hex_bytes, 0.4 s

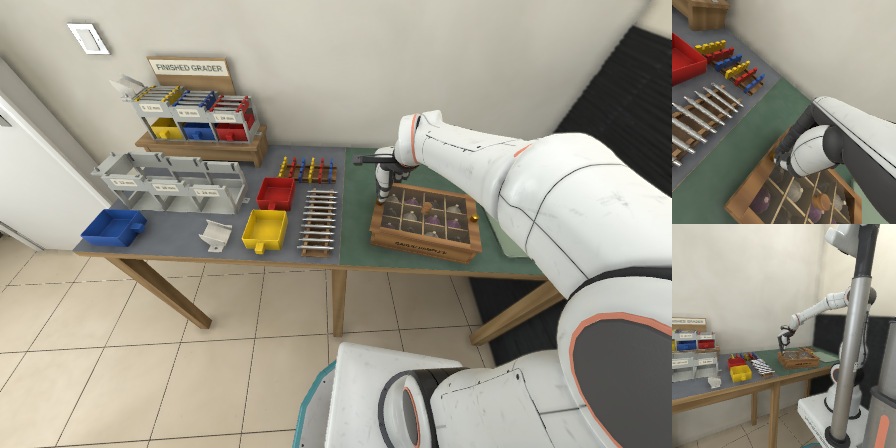R 134 507 532, 0 100 -2, -1 2 100, 0, tips 20 54 177, 24 69 177, 9 63 92, -14 60 83, -30 58 75. Base. Camera 614, 0 77 64, 100 0 0

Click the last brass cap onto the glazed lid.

8037FA85F800800800FFE7FE7C88137F783A81F8007F08378027E782E8027F581D800800800
